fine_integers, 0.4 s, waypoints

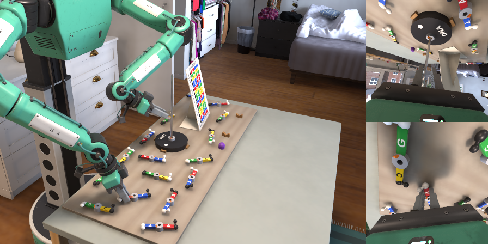R 536 -382 30, 30 22 -93, -59 81 0, 13. L 489 -23 155, 62 56 -55, -67 74 0, 21. Base. Camera 1040 -1094 770, -35 81 -48, 91 41 3
53570,-38179,2966,-8584,26381,1654,1322,48903,-2305,15471,-7848,20346,4227,2099,0,0,0

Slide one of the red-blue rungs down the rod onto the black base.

53639,-38161,2988,-8591,26272,1738,0,45425,1658,16631,-8578,22362,3540,2099,11,-29,-3
